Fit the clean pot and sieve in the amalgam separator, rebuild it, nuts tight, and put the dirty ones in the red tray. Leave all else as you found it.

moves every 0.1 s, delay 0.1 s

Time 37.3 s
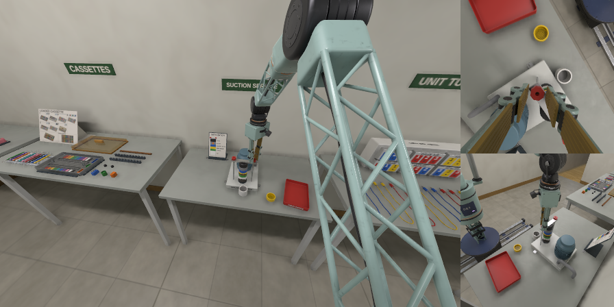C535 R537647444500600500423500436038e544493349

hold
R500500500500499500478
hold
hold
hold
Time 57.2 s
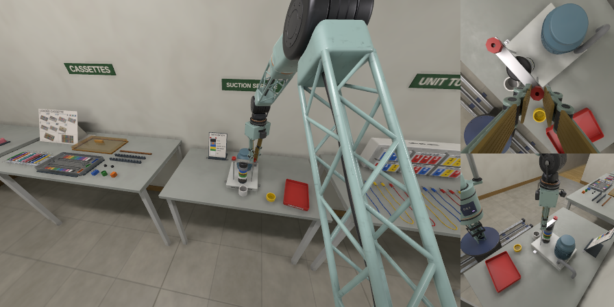C535 R537647444500600500586500552027e544492349

R500500500500459500500
R500500500500459500500
R500500500500459500500
R500500500500459500500
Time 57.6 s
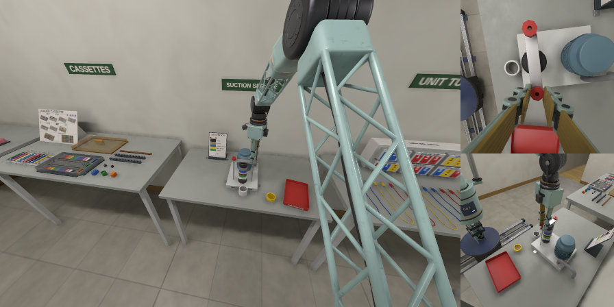C535 R537647444500600500534500594027e544492349

R500500500500459500500
R500500500500459500500
R500500500500459500500
R500500500500459500500
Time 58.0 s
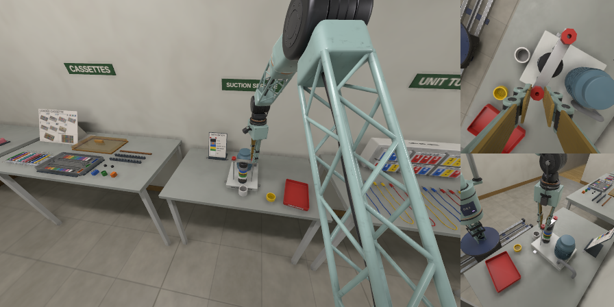C535 R537647444500600500474500597027e544492349

R500500500500459500500
R500500500500459500500
R500500500500458500500
R500500500500459500500
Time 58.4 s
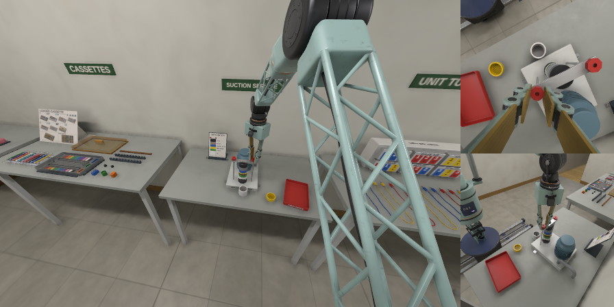C535 R537647444500600500423500564027e544492349

R500500500500464500500
R500500500500475500500
R500499500500486500500
R500497500500494500500
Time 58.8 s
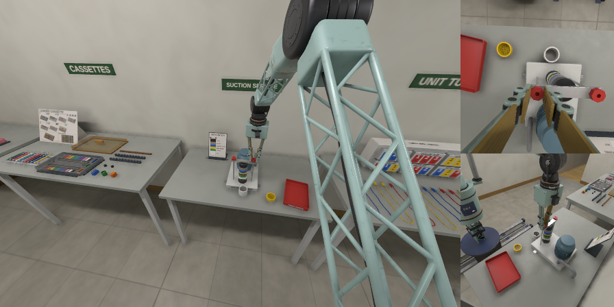C535 R537647444500600500403500524027e544492349

R500496500
hold
hold
hold
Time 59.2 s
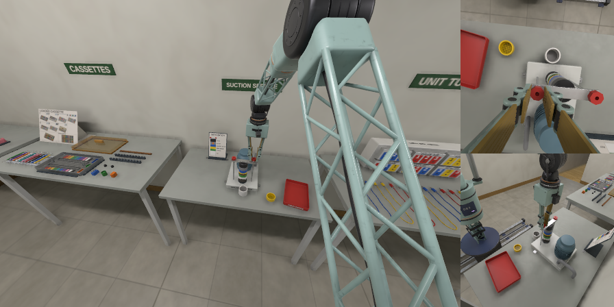C535 R537645444500600500402500521027e544492348

R501490500500505500500
R504480501500512500500
R514475502500522500500
R525481503500531500500
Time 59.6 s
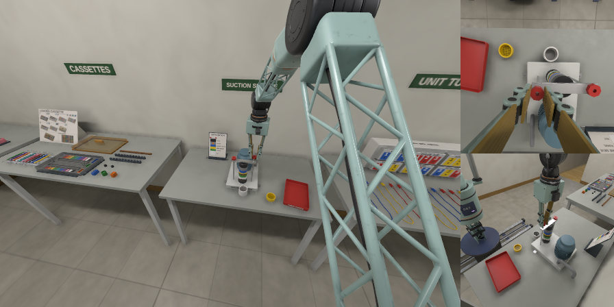C535 R538640444500600500405500533027e545490347

R534493504500536501500
R538505505500538501500
R538519505499538500500
R535527504500538499500
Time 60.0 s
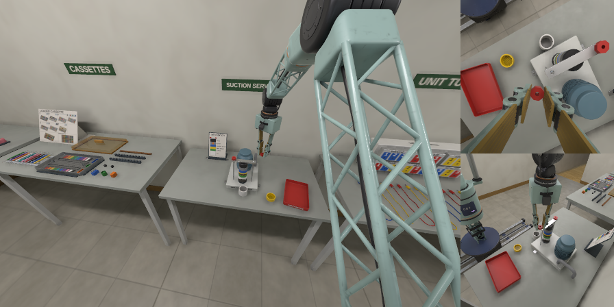C535 R553639446499600500435499576027e552489346

R530534504500538498500
R526539503501539498500
R521544503501539499500
R517546502501538499500
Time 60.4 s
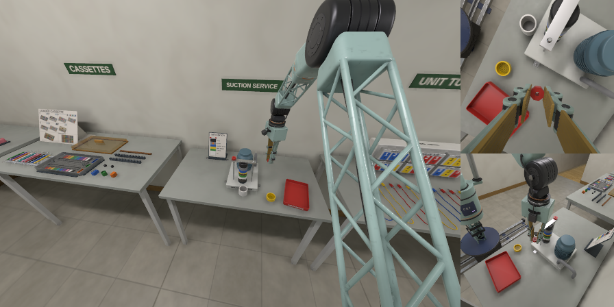C535 R565654447499600499487501599027e559497353

R514547502501538499500
R511549502501538499500
R508548501501538499500
R506548500501538499500
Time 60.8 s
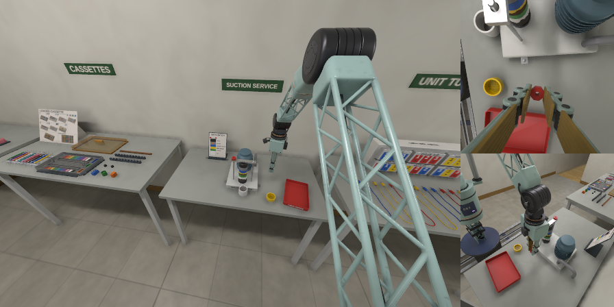C535 R571674448499600499542501591027e564507361

R504547500501539499500
R502545500501538500500
R501538500501532500500
R501530500501525500500
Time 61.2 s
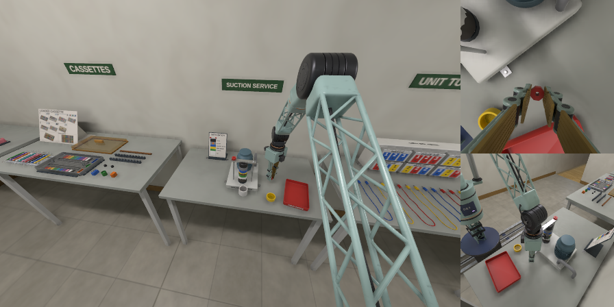C535 R572693448500600499584501554027e565520369

R500521500501514500500
R500514500
R500507499
hold
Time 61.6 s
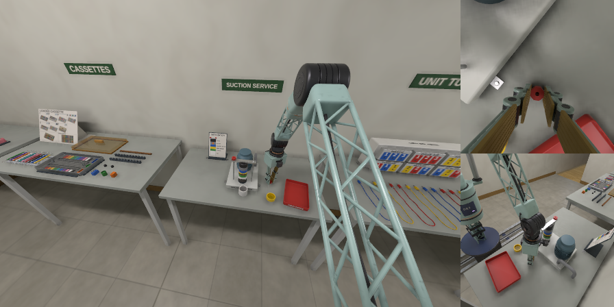C535 R572702448500600500592500539027e566526373

R500501500
R500501500
R500501500500500500510
R500501500500500500506
